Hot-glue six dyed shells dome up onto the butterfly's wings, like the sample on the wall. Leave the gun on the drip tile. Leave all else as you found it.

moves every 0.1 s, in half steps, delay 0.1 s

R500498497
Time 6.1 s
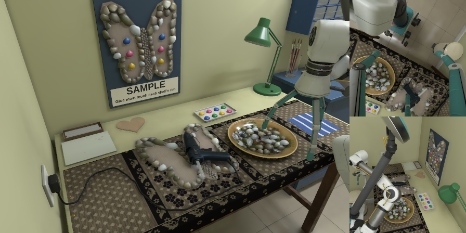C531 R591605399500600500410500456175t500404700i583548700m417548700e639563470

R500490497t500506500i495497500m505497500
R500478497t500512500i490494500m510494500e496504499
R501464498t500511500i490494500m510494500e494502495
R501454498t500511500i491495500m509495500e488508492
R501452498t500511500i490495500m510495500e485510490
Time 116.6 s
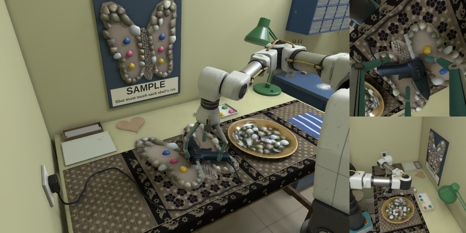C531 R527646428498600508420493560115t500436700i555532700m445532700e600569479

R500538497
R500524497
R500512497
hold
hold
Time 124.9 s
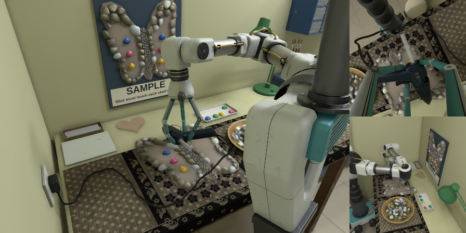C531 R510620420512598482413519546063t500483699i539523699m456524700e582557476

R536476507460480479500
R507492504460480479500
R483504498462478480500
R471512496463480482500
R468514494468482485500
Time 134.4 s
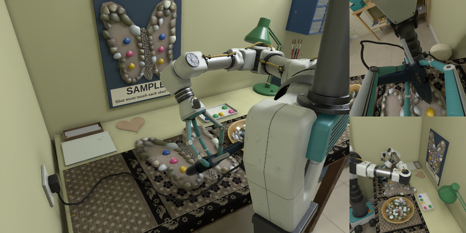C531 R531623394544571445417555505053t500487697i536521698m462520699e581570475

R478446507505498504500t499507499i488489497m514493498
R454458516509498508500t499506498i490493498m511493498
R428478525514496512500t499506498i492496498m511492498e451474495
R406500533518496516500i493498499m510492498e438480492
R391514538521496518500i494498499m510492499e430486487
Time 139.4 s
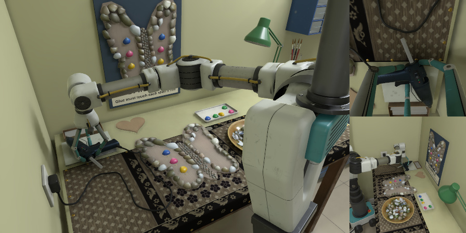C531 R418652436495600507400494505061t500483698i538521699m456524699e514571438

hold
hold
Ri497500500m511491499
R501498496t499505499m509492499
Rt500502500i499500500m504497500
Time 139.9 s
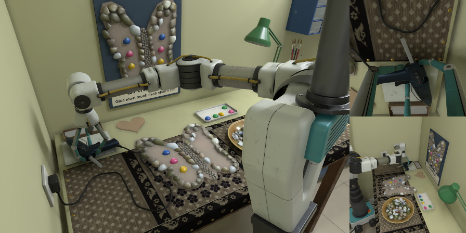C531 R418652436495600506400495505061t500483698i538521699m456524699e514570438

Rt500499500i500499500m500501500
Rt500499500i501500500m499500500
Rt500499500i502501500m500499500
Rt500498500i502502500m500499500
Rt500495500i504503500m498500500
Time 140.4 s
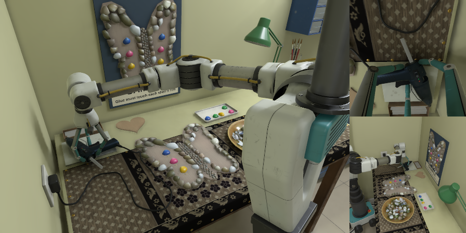C531 R418652435495600506400494505066t500481699i539521699m453527700e514570439

Rt500482500i510507500m493504500
Rt500473500i515511500m486507499
Rt500472500i514510500m486508500
Ri507505500m493505500
Ri501500500m500501500
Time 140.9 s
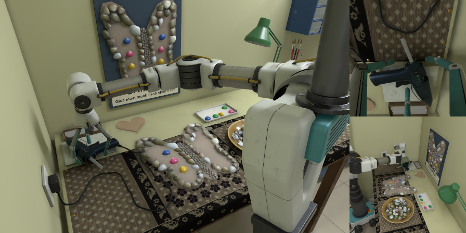C531 R418652436495600506400494505113t500448699i556533699m438535699e514570439

Rt500498500i497498500m503499500
Ri496498500m503498500
Ri496498500m504498500
Ri496498500m504498500
Ri496498500m504498500
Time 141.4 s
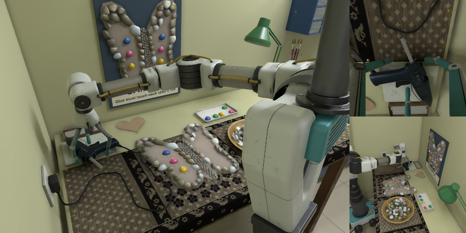C531 R419652436495600506400494505110t500444699i552531699m442534699e514570439

Ri497498500m504498500
Rm504498500
Rm504498500
Rm504498500
Rm504497500
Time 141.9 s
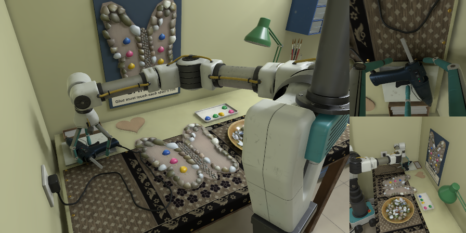C531 R419652436495600506400494505103t500444699i549528699m448530699e514570439

hold
Rm501499500
hold
hold
hold
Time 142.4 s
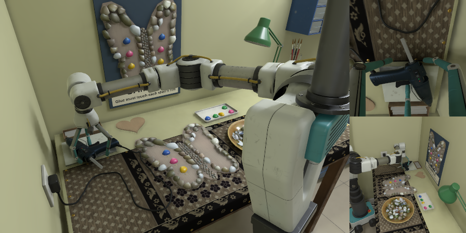C531 R419652436495600506400494505100t500444699i549528699m451528699e514570439

hold
R501498498
hold
hold
R501478498
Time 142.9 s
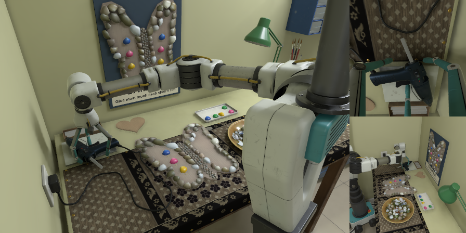C531 R419652436495600506400494505100t500444699i549528699m451528699e514570439

R504458498t500503500i497498500m503499500
R510434501500504497500t500509500i492496500m508496500
R524426502497512495500t500512500i489494500m511494500
R546436508492522491500t500512500i489494500m510494500
R567456510488532487500t500512500i490494500m510494500e531478537
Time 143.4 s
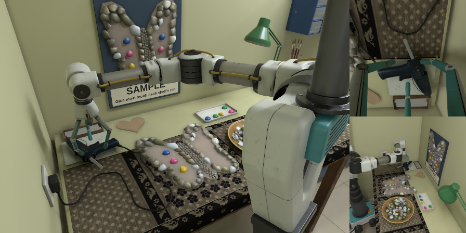C531 R422642436497600505401497511075t500457699i538522699m462522699e516565442

R582472518487540484500t500512500i490494500m510494500
R588480517486542483500t500512500i490494500m510494500
R591484517486544483500t500512500i490494500m510494500
R592486516484544481500t500512500i490494500m510494500
R593490517484544481500t500512500i490494500m510494500
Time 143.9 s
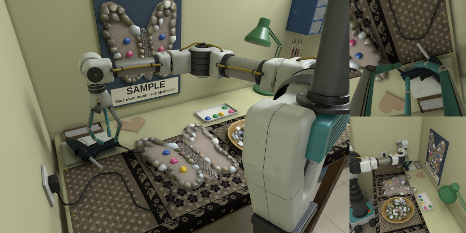C531 R440637439508600495408509538036t500478699i522513699m478513699e526564452

R595494518486544483500t500505500i491494500m510494500
R598502521487544481500t500504500i496498500m504497500e565508548
R601508521487544481500t500501500m501500500e570510547
R604516521484544481500t500507499i494496498m506497498e579514547
R606522520484544481500t500501500i498499500m502499500
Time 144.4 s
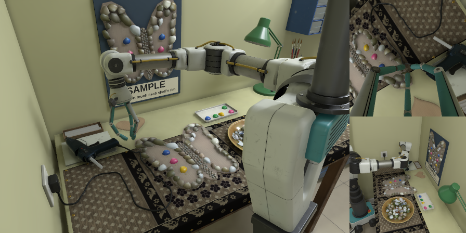C531 R458638443516597483424523560019t500485699i514508699m486508699e537565460

R609528520484544481500t500504499i495497499m505497499
R609530520486542483500t500497501i502501501m498501501
R602530519487540484500
R591526517489534485500
R572520512491528489500
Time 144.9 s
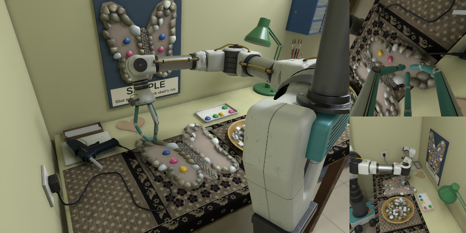C531 R479643446519593468447537577015t500486700i512507699m488507699e556570469

R552514507492520491500
R531508503
hold
hold
hold
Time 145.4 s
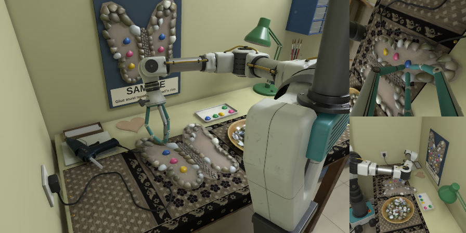C531 R488646448520590462458543580016t500485700i512507699m488507699e566572472

hold
R502512494
R504526493503502500500
R505536491
R504534493
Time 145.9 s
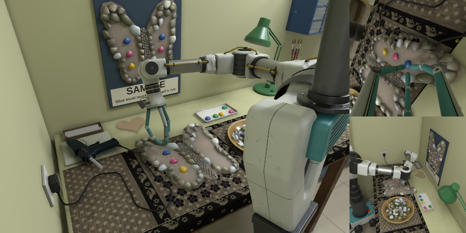C531 R488649447520591462459543580016t500485700i512507699m488507699e566573471

R504532493e501510498
R504528493
R503520490
R505510485
R507504482
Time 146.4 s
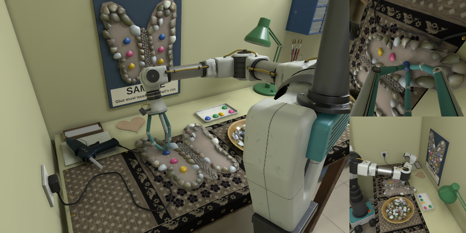C531 R489655446520591463459542581016t500485700i512507699m488507699e566575471

R510500482
R510498482
R507498482
R506498487
R502496491
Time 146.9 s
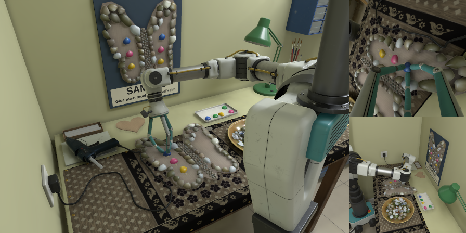C531 R491655443519591463459542581016t500485700i512507699m488507699e568576471

R500492497
R498486499
R501478496
R507470485
R520474467
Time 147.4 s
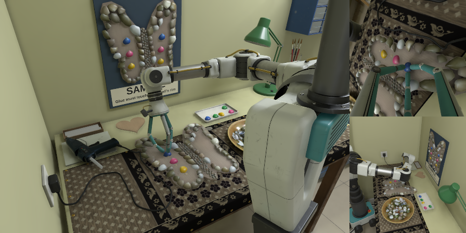C531 R491653442519591463459542581016t500485700i512507699m488507699e568575472

R530484452
R530498449
R525510458
R516518472
R510522482
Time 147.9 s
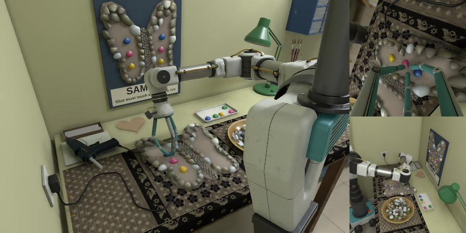C531 R496652434519591463459542581016t500485700i512507699m488507699e573576472

R507518485
R506512484
R507504482
R508500481
R508498481
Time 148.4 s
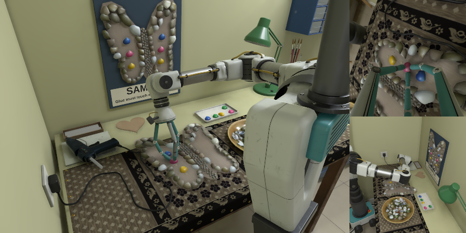C531 R497655432519591463459542581016t500485700i512507699m488507699e573577472

R508498481
hold
hold
R500492497
R500486500
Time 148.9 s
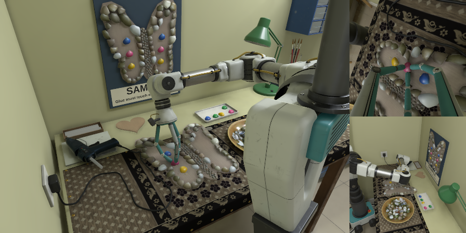C531 R499655429519591463459542581016t500485700i512507699m488507699e574578472

R507476492
R516472482e516482506
R530476465
R539488454
R537504460
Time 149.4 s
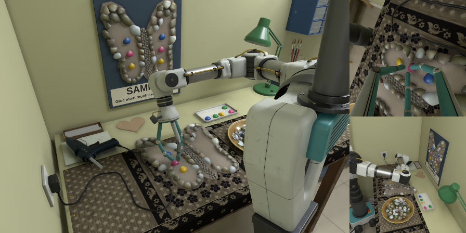C531 R501651427519591463459542581016t500485700i512507699m488507699e576575473

R525518471
R513522482
R507520485
R509512484
R508504481
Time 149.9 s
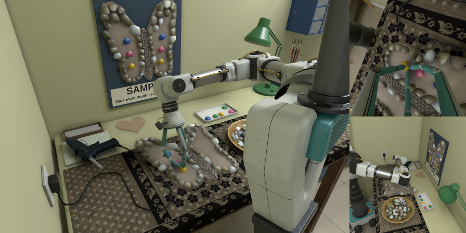C531 R506655422519591463459542581016t500485700i512507699m488507699e579577473

R510500479
R510498479
hold
hold
R500494497
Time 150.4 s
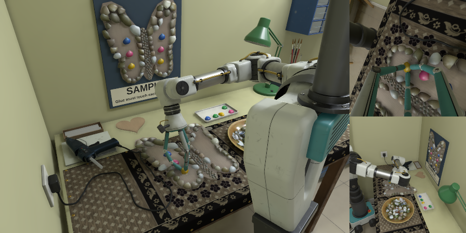C531 R508655419519591463459542581016t500485700i512507699m488507699e580578473

R497486500
R500470503
R506454502
R519438506
R529430509
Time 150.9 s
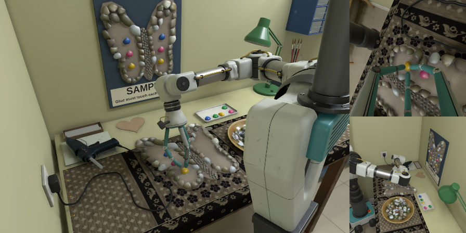C531 R508650419519591463459542581016t500485700i512507699m488507699e581576473

R532436509
R528446508
R517466504
hold
hold
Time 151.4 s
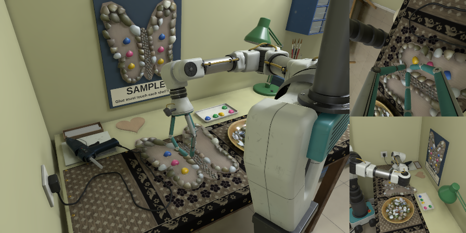C531 R513640421519591463459542581016t500485700i512507699m488507699e586571475

hold
hold
B498497500
B492487498
R503498497 B484474496
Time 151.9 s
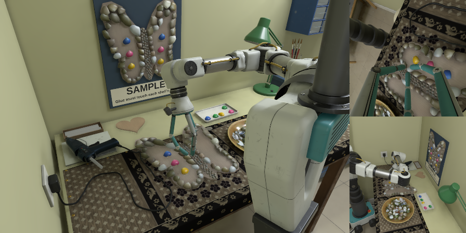C531 R514639421520591463459542581016t500485700i512507699m488507699e587570475

B477462495
B472454494
B470452494
B471455494
B475462495
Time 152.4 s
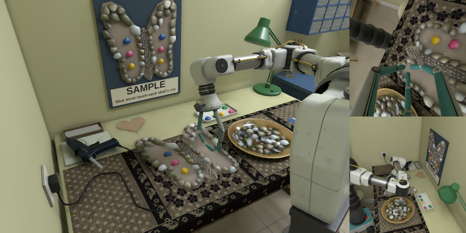C531 R542639428518591462461542582016t500485700i512507699m488507699e614570479

B482473496
B490487498
hold
hold
hold
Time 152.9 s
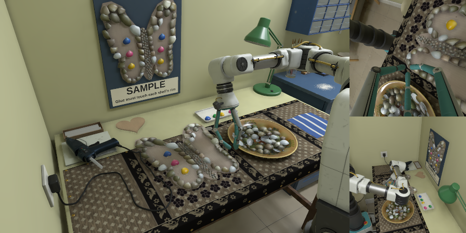C531 R553639429518591462461542582016t500485700i512507699m488507699e627570481

hold
hold
hold
hold
hold
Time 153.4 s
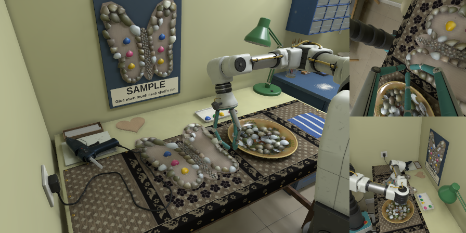C531 R554639430518591462461542582016t500485700i512507699m488507699e628570481

hold
R500498500
R504498517503496503500t500494500i505503500m495503500
R509498539506490505500t500492500i507504500m493504500
R515500568509486508500
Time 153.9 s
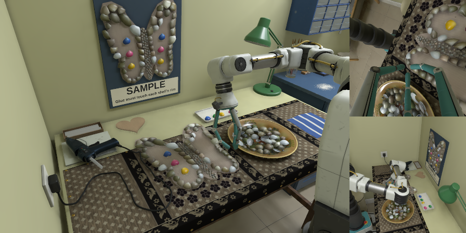C531 R554640431518591463460541582023t500482700i515509699m485509699e629570481

R521502595511484509500
R527502616512482510500
R530504628514478512500
R532504635514478512500
R532504638515478510500
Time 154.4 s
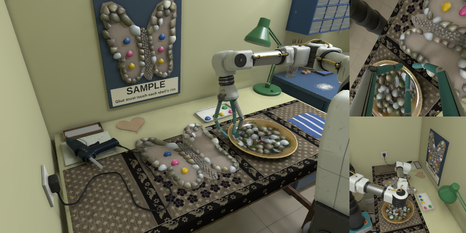C531 R559641456515595473446531578032t500478700i519511699m481511699e639568481

R532504641515478510500e544486495
R530504640516478512500
R532504641516478512500
R532506638515476513500
R533504639515476513500
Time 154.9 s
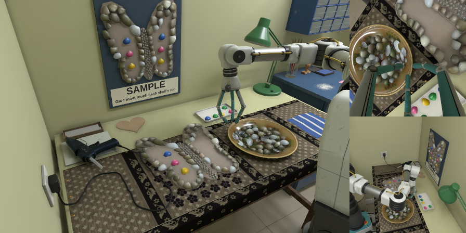C531 R564642482511598483434520572032t500478700i519511699m481511699e646567480

R533506639516476512500
R533508639516478512500
R532514635516478512500
R529518625515480510500
R527522610513480509500e508502497
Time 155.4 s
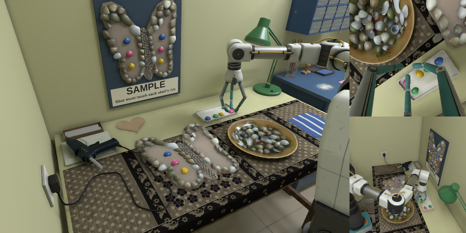C531 R570645511505600493422508562032t500478700i519511699m481511699e651567479

R522520585512484508500
R516516561509488508500
R510510535
R504504517
hold
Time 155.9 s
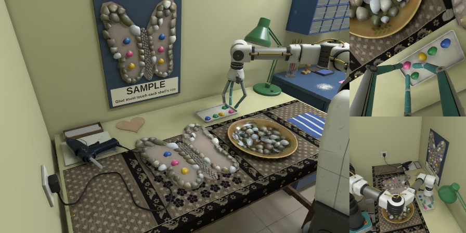C531 R574649527500600499417500555032t500478700i519511699m481511699e652568479

hold
hold
hold
R503510497501510498500t500501500i499500500m501499500
R507522498501520498500
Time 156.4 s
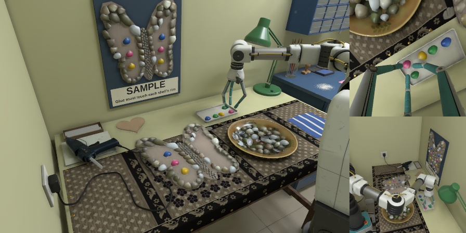C531 R573649527500600500417500555032t500478700i519511699m481511699e652568479

R507530498501520498500
R504528498
R501522498
R500514497
R500508497
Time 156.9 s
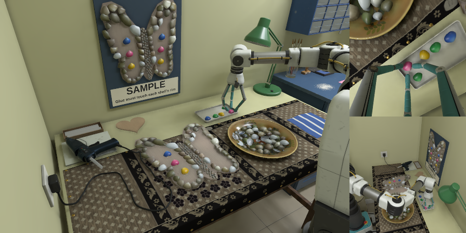C531 R574655528500600500422500563030t500478700i518511699m482510699e652570478

hold
hold
Rt500503500i498499500m502499500
Ri499499500
R500498497i499499500
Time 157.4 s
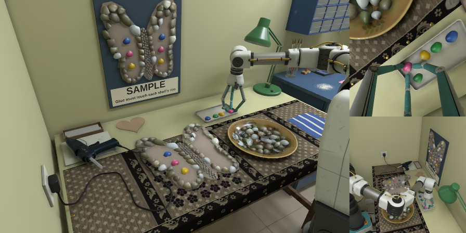C531 R574656528500600500422500563027t500480700i517510699m483510699e652570478

Rt500502500i498499500m502499500
Rt500500499i499499500m501500500
hold
R500498497500502500500
R497498497500510500500
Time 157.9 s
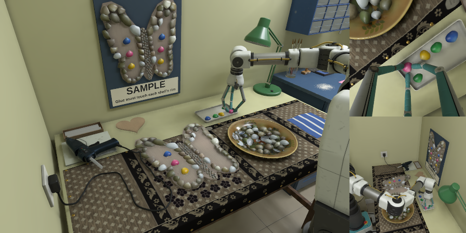C531 R574656528500600500422500563024t500482699i516510699m485509699e652570478

R491496498500522500500i498499500m501499500
R487496500500536500500
R484496500500544500500
R483496498500550500500
R483496498500550500500
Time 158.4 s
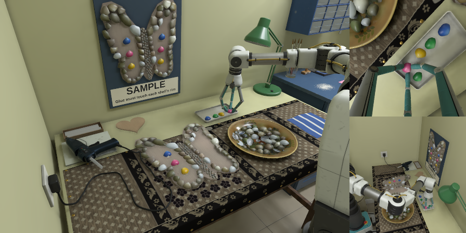C531 R572656528500600500436500577022t500481699i515509699m486508699e650571479

R482498500500552500500e480500504
R482498500501552498500
R482496500501552498500
R482496500500552500500m501499500
R483496498500552500500
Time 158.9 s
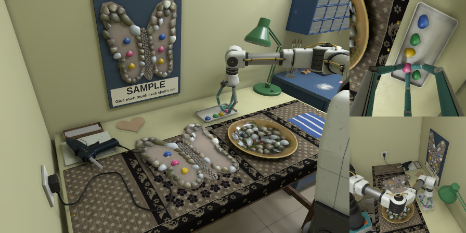C531 R569656528501600500467500594022t500481699i515509699m486508699e646571479

R483498498500552500500
R483498498502550501500
R482498500502550501500
R482498500500552500500
R482496500500552500500
